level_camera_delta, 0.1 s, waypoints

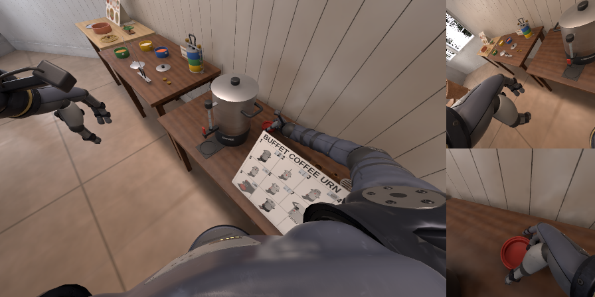R 282 669 622, -47 79 40, 65 0 76, 71, tips 15 -12 123, 15 105 124, 6 43 74, -10 40 66, -22 39 59. L -296 267 240, 0 100 0, 17 0 -99, 47, tips 15 -16 125, 24 -78 126, 6 -78 126, -10 -40 66, -21 -39 59. Base. Camera 1429, 0 83 56, 100 0 0

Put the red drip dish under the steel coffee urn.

R500500500499500500480t500516501i500484501m500500499r500499499l500500500 L500500500500500500501t500499500i500500500m500500500r500500500l500500500 B500500500
